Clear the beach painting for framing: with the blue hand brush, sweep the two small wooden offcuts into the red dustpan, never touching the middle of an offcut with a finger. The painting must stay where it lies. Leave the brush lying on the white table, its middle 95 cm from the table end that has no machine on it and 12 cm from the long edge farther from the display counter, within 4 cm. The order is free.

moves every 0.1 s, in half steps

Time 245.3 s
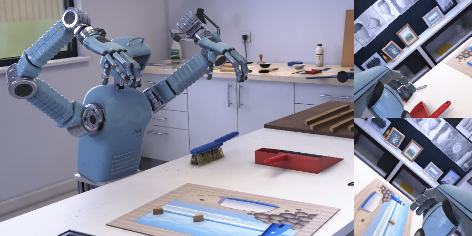C512 R453561683500600500576500435108t516523626i525655627m507655627r489656622l472656603e368562725 L536571756500600500424500565108t516477626i525345627m506345627r489344622l472344603e534558844

hold
hold
Re498492511
Re495486518
R499502502t500507501i500490500m500491500r500491500l501495503 L503500502t500493501i500510500m500509500r500509500l500505503
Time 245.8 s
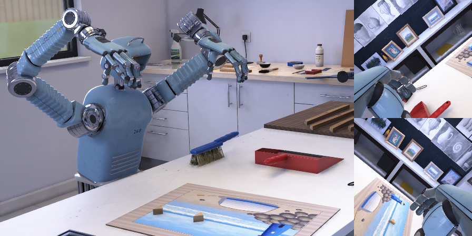C512 R453561683500600500576500435108t516523626i525655627m507655627r489656622l472656603e368561727 L536571756500600500424500565108t516477626i525345627m506345627r489344622l472344603e534558844

R499510502t500509502i500488500m500488500r500488500l500491503 L508506506500496500500t500491502i500512500m500512500r500512500l500509503
R500528500t500511500i500488500m500488500r500488500l500490502 L520516506500490500500t500489500i500512500m500512500r500512500l500510502
R500548500t500510500i500488500m500488500r500488500l500488500 L535528509500486500500t500490500i500512500m500512500r500512500l500512500
R503570502502500501500t500512500i500495500m500490500r500490500l500491499 L550540512500480500500t500488500i500512500m500512500r500512500l500511499
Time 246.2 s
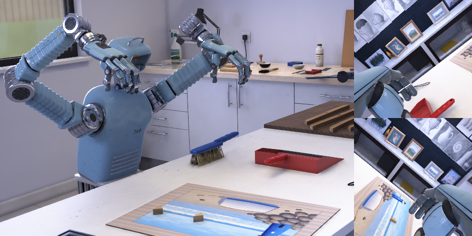C512 R453565683500600500576500435093t516533628i525643627m506643627r489643622l472645607e366566723 L539573757500600500421500561093t516467628i525358627m506357627r489357622l472355607e535560845

R510586509i500495500m500495500r500495500l500496500 L564550516500474500500i500512500m500512500r500512500l500511500
R515594517i500496500m500497500r500497500l500498500e537626414 L573556518500470500500i500512500m500512500r500512500l500511500
R521596526t500503499i500499500m500499500l500499500e534604443 L577560518500468500500t500495498i500512500m500512500r500512500l500512500
R525594538502500504500i500494500m500496500e516570472 L579560522500466500500t500495500i500511500m500511500r500511500l500510500
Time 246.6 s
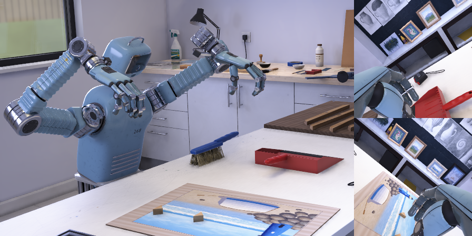C512 R456587687500600500576500435076t516542628i525635627m506635627r489635622l473638606e371591707 L555586760499600500409500541066t516457628i525375627m506374627r489374622l473372607e538565847

R534586550i500499500m500499500e509540487 L581560523501466498500t500489500i500505500m500505500r500505500l500504500
R543578558t500506500i500495500m500498500e507506497 L581562523501466498500t500488500i500503500m500504500r500503500l500503500
R549568567t500499499i500501500m500501500e506480502 L579564522501468498500t500489500
R551554571502498501500t500503500i500497500m500499500e514462500 L575562521498470499500t500501500i500502500
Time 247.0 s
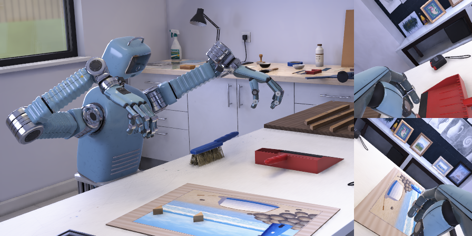C512 R464602697499600501576502435071t516545628i525632627m506633627r489635622l473637606e373594706 L571598765499600500402499520050t516447628i525381627m506381627r489380622l473377606e541571846

R546542567503500502500t500499500i500502500m500501500e543478483 L565558518498472499500t500496500i500505500m500503500
R544530563i500502500e578510463 L558552515501474498500t500496499i501500500m501500500
R551528568503498499500 L551552510501478498500t500493500i500503500m500502500
R558524578 L545550511498482499500t500497500i500497500m500499500
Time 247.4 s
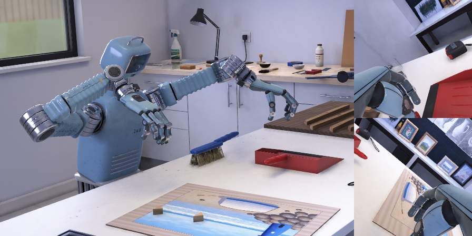C512 R475612713498600502576503435073t516544628i525633627m506633627r489635622l473637606e388594699 L586612768500600500400500498042t516441627i525384627m507383627r489381622l473378606e543576843

R562520587e630488479 L534542511500486500500t500499500
R563514589e625460497 L520528506500492500500
R560512586e626460510 L509512504499496497500m500499500
R560510586502500501500e632472519
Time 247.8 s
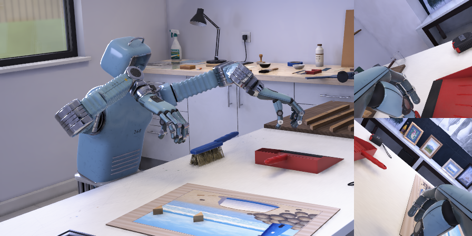C512 R489616732497600502576503435073t516544628i525634627m506634627r489635622l473637606e417589698 L592619770500600500400500490042t516440627i525382627m507382627r489381622l473378606e544579842

R562510587e633480532 L500500500500500500500
R561510589e617464545
R561510589503498499500e591440554
R559510588e576432563
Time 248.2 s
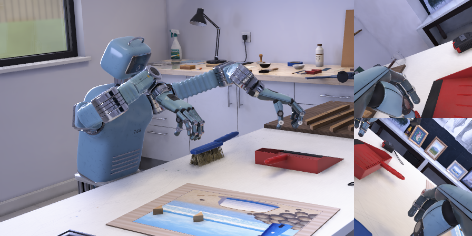C512 R502618751496600502576504435073t516544628i525634627m506634627r489635622l473637606e443580707 L592619770500600500400500490042t516440627i525382627m507382627r489381622l473378606e544580842

R560508586e569430573
R560508586e561428582
R554508577e554448577
R546506565e546470567
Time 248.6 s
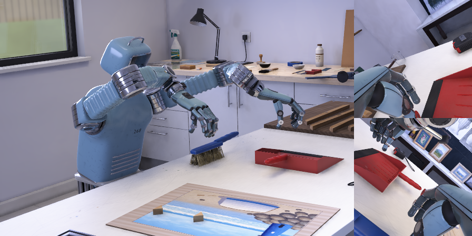C512 R515621769496600502576505435073t516544628i525634627m506634627r489635622l473637606e457566724 L592619770500600500400500490042t516440627i525382627m507382627r489381622l473378606e544579842

R534504547503498499500e530480549
R522502532e513482531
R510500517e505488518
R503498507501500498500
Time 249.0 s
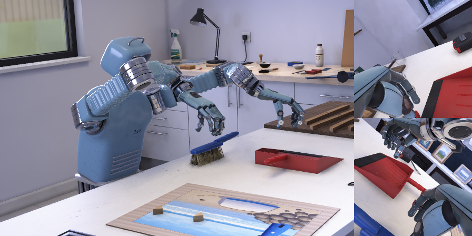C512 R521622777496600503576505435073t516544628i525634627m506634627r489635622l473637606e462562733 L592619770500600500400500490042t516440627i525382627m507382627r489381622l473378606e544579842

R500498500
hold
Ri500499500m500499500r500499500l500499500
R501504503t500503500i500495500m500495500r500495500l500495500
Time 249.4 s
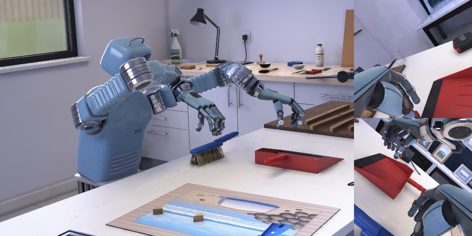C512 R521621777496600503576505435073t516544628i525634627m506634627r489635622l473637606e462562733 L592619770500600500400500490042t516440627i525382627m507382627r489381622l473378606e544579842

R506514506
R511528512t500503500i500495500m500495500r500495500l500495500
R517540518t500504500i500495500m500495500r500495500l500495500
R520548521t500504500i500495500m500495500r500495500l500495500
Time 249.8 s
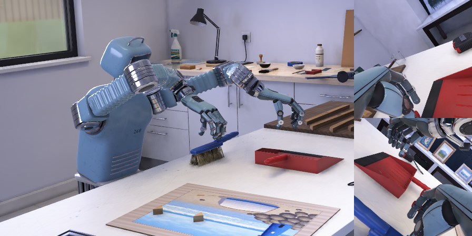C512 R523627779496600503576505435063t516548628i525627627m506627627r489628622l473630606e466565735 L592619770500600500400500490042t516440627i525382627m507382627r489381622l473378606e544579842

R522550522t500504500i500495500m500495500r500495500l500495500
R517542518t500504500i500495500m500495500r500495500l500495500
R510528514t500504500i500495500m500495500r500495500l500495500
R506516506t500504500i500495500m500495500r500495500l500495500
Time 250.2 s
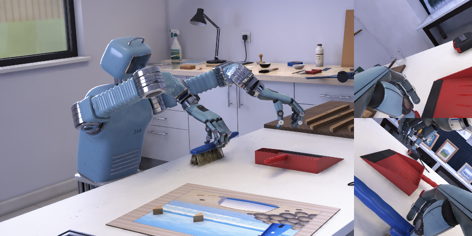C512 R527636783496600503576505435052t516553628i525621627m506621627r489622622l473624606e472570739 L592619770500600500400500490042t516440627i525382627m507382627r489381622l473378606e544579842

Rt500504499i500495500m500495500r500495500l500495500
R499500502t500504499i500495500m500495500r500495500l500495500
Rt500498500i500495500m500495500r500495500l500495500
Ri500495500m500495500r500495500l500495500
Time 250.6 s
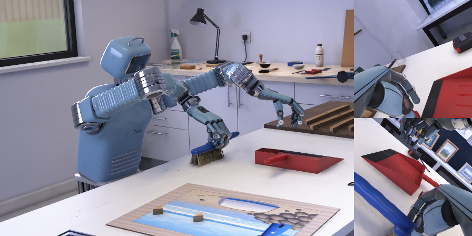C512 R528637784496600503576505435042t516557627i525616627m506616627r489617622l473618606e472571739 L592619770500600500400500490042t516440627i525382627m507382627r489381622l473378606e544579842

Ri500495500m500495500r500495500l500495500
Ri500495500m500495500r500495500l500495500
Ri500495500m500495500r500495500l500495500
Ri500495500m500495500r500495500l500495500
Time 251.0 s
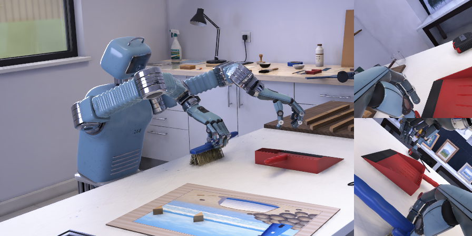C512 R528637784496600503576505435040t516553628i525609627m506609627r489610622l472611606e472571739 L592619770500600500400500490042t516440627i525382627m507382627r489381622l473378606e544579842

Rt500504500i500498500m500499500r500495500
Rt500512500i499495499m500498499
Rt501520499i499491498m500496499
Rt501520498i499489497m500495498r500497499
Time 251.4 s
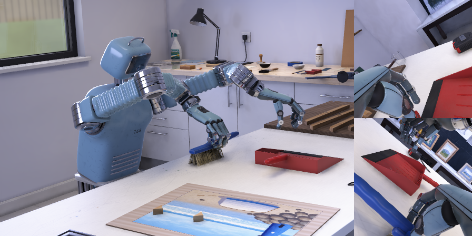C512 R528637784496600503576505435035t516556628i525608628m506608627r489607623l472608606e472571739 L592619770500600500400500490042t516440627i525382627m507382627r489381622l473378606e544579842

Rt500519498i499487497m500493498r500496499l500498500
Rm500492498
R500500500i498486496
Ri498485496
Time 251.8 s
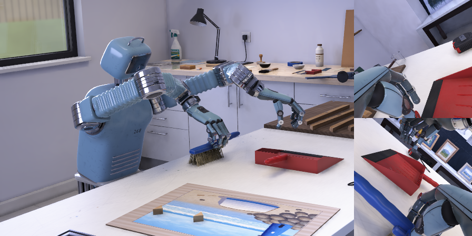C512 R527637784496600503576505435034t516559628i525609628m507609628r489608623l472606606e472571739 L592619770500600500400500490042t516440627i525382627m507382627r489381622l473378606e544579842

hold
R500494500
R500484500
R498464499
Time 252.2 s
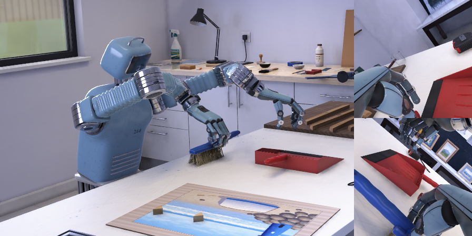C512 R528636784496600503576505435033t516559628i524609628m507609628r489608623l472606606e472570739 L592619770500600500400500490042t516440627i525382627m507382627r489381622l473378606e544579842

R497444493e478468493
R498438477500498500500e470466484
R499446458498496499500
R498464431498494499500
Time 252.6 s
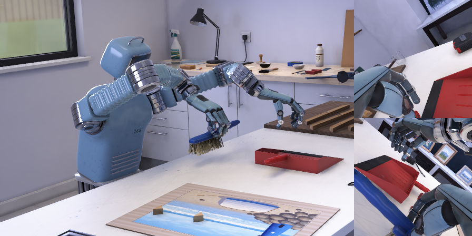C512 R528624779497600503577505436033t516559628i524609628m507609628r489608623l472606606e466564735 L592619770500600500400500490042t516440627i525382627m507382627r489381622l473378606e544579842

R498480410497492501500
R497488397497492501500
R497490394497492498500
R495490393497492498500e424516434 L499498502
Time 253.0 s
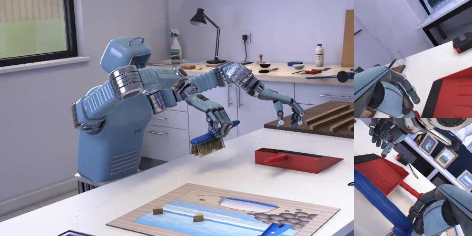C512 R527621757497600501581503441033t516559628i524609628m507609628r489608623l472606606e452567719 L592619770500600500400500491042t516440627i525382627m507382627r489381622l473378606e544579842

R495490393498492499500e421516442
R497492394498492499500e424518451
R497494394497494498500e427518458
R497494394497494498500
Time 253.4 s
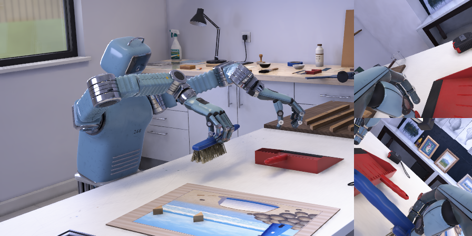C512 R527620734498600500584502446033t516559628i524609628m507609628r489608623l472606606e435571707 L592619770500600500400500491042t516440627i525382627m507382627r489381622l473378606e544579842

R497494394497492498500
R497498394497492498500 L497502498500498500500
R497500394497492498500 L494500494500494500500
R497500394498492496500 L491500489500488500500
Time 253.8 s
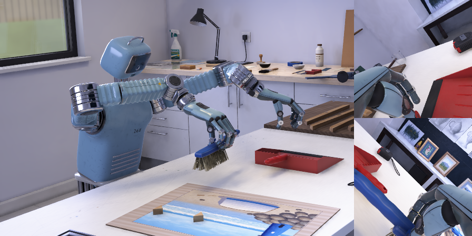C512 R526620713499600498587500451033t516559628i524609628m507609628r489608623l472606606e422577702 L592619769500600500401500489042t516440627i525382627m507382627r489381622l473378606e544579841

R497500394498492496500 L488504482500482500500
R497500394497492498500e471514493 L483508474500474500500
R498502395498492499500e480514494 L479510467500468500500e489502423
R498502395499494497500e489516495 L476510464500466500500e479496413
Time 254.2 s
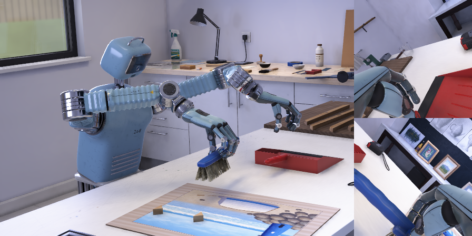C512 R526621687500600497591499458033t516559628i524609628m507609628r489608623l472606606e415581700 L588621764500600500405499470042t516440627i525382627m507382627r489381622l472378606e543580828

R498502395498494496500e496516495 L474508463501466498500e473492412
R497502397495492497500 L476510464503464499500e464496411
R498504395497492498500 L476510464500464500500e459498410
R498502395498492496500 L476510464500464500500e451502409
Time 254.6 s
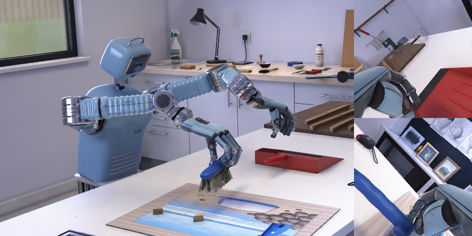C512 R525622664502600496593496463033t516559628i524609628m507609628r489608623l472606606e417585698 L583623756500600500416500445042t516440627i525382627m507382627r489381622l473378606e535579809

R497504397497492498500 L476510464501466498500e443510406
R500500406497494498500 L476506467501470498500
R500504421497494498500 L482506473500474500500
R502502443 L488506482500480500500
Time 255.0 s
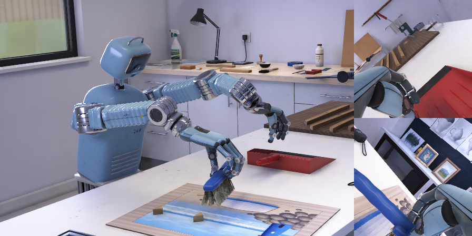C512 R525623643504600495595495469033t516559628i524609628m507609628r489608623l472606606e428592699 L578625749499600500431500427042t516440627i525382627m507382627r489381622l473378606e522584790

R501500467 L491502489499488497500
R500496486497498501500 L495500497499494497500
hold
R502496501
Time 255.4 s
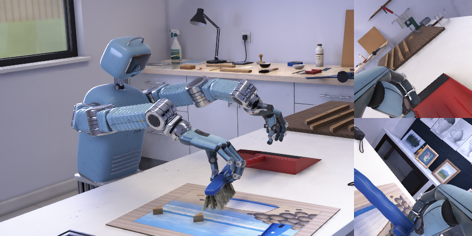C512 R525624638505600495595494471033t516559628i524609628m507609628r489608623l472606606e435593701 L577625747500600500436500423042t516440627i525382627m507382627r489381622l473378606e516587783

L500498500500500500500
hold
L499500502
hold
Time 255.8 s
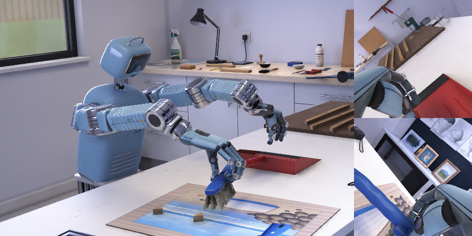C512 R525624638504600494595494470033t516559628i524609628m507609628r489608623l472606606e435593701 L577625747500600500436500423042t516440627i525382627m507382627r489381622l473378606e516588783

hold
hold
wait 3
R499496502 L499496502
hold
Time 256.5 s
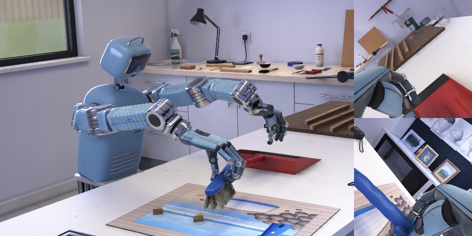C512 R525624638504600494595494470033t516559628i524609628m507609628r489608623l472606606e435593701 L577625747500600500436500423042t516440627i525382627m507382627r489381622l473378606e516587783

hold
hold
R501506503 L490502501
R501518503 L478504500500498500500
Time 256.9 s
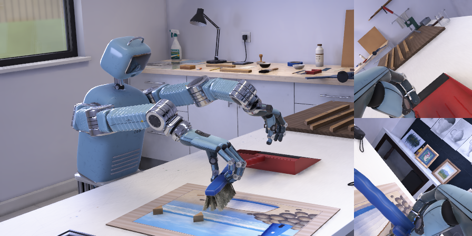C512 R525625638504600494595494471033t516559628i524609628m507609628r489608623l472606606e435593701 L576626747500600500436500423042t516440627i525382627m507382627r489381622l473378606e517587784

R499534502501502503500 L457508500e513466521
R499544502502502504500 L439514497500498500500e507456522
R499538502 L433516503500496500500e501460513
R501526503501500503500 L434514501501496503500e494472506
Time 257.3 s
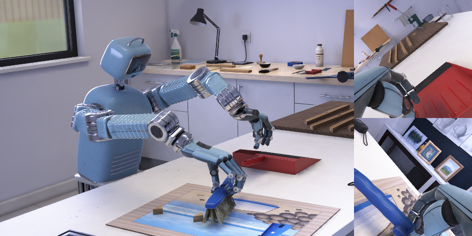C512 R525634638502600496595497470033t516559628i524609628m507609628r489608623l472606606e434597700 L563629746501600500438501422042t516440627i525382627m507382627r489381622l473379606e519579788

R499510502 L448510501501496503500e491482499
R499498502 L467504502
L484502502
R502500501
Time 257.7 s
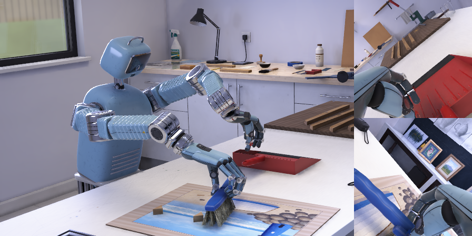C512 R524634638502600496595497470033t516559628i524609628m507609628r489608623l472606606e434597700 L557630746501600500439500421042t516440627i525382627m507382627r489381622l473379606e517577788

hold
hold
hold
hold
R491496503 L500510500t500496499i500505500m500505500r500505500l500505500
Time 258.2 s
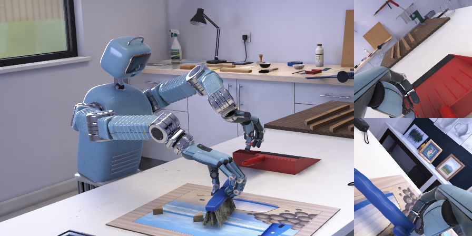C512 R525635638501600496595497470033t516559628i524609628m507609628r489608623l472606606e435597700 L557630746500600500439500421042t516440627i525382627m507382627r489381622l473379606e517577788

R480496508 L500522500e498504499
R462498513 L499536502t500495499i500505500m500505500r500505500l500505500e497506493
R449498519 L499544502t500495499i500505500m500505500r500505500l500505500e499510494
R442494521 L501538503t500495502i500505500m500505500r500505500l500505500e498510492
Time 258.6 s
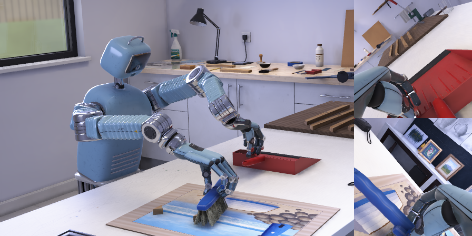C512 R518634640502600495595497469033t516559628i524609628m507609628r489608623l472606606e422596697 L557637746500600500439500421030t516434626i525387627m506388627r489386622l472385606e517579787

R443500524 L501528503500498500500t500495500i500505500m500505500r500505500l500505500e498508496
R443496524 L500510500t500494500i500505500m500505500r500505500l500505500e495502497
R440494525502498501500 Li500505500m500505500r500505500l500505500
R441496523 Li500505500m500505500r500505500l500505500
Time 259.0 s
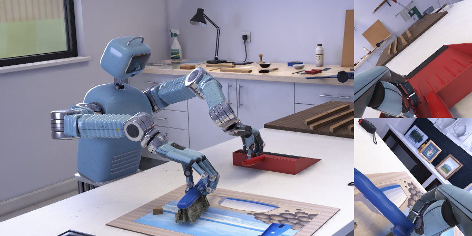C512 R505634645502600495595497470033t516559628i524609628m507609628r489608623l472606606e405594697 L557641746500600500440500420017t517427627i525394627m506394627r489393622l472391606e516580786

R445498521 Li500505500m500505500r500505500l500505500
R451496520502500501500 Li500505500m500505500r500505500l500505500
R457496517 Lt499505501i500505500m500505500r500505500l500505500
R473494511 Li500505500m500505500r500505500l500505500
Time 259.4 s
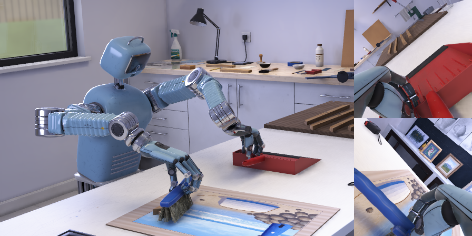C512 R494634649501600496595498470033t516559628i524609628m507609628r489608623l472606606e393592698 L557641746500600500439500420010t517426627i525400627m506400627r489399622l472397606e516580786

R489490505 Li500505500m500505500r500505500l500505500
R503476499t499516498i499486497m499491497r500495498 Li500505500m500505500r500505500l500504500
R511462495 Lt501489497i499502499m500501499r500504500l500503500
R509458497499496502500 Lt500490498i500502500m500502500
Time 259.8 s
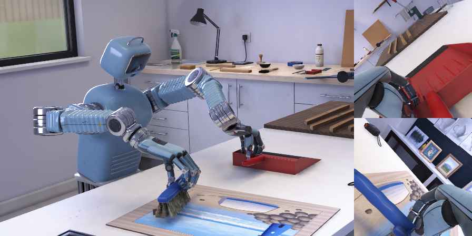C512 R494630649501600497595498470033t516559628i525609628m506609628r489608623l472606606e394591699 L557641746500600500439500420007t516429628i525406627m506406627r489405622l472402606e516580786

R501460496499492502500 Lt500490498
R484474494501486503500 Li501500500m500500501r500504500l500504500
R469486496499480504500 L499500502t501491497i499504498m500502499
R453494498499474504500 Lt502485494i498509497m500505498r500503499
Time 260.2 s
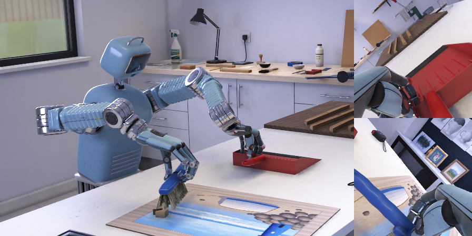C512 R491625648499600496598500480033t516559629i525609628m506609628r489608623l472606606e395591698 L557641746500600500439500420000t516422626i525406627m507406627r489407623l472406606e516580786

R442494497499468504500e493500503 Lt502481492i497511496m499506497r500503499
R437494496498466506500e500498500 Lt502482493
R437494496498464506500e508500498 Lt502483493
R439496497498464506500 Lr500504499l501501499
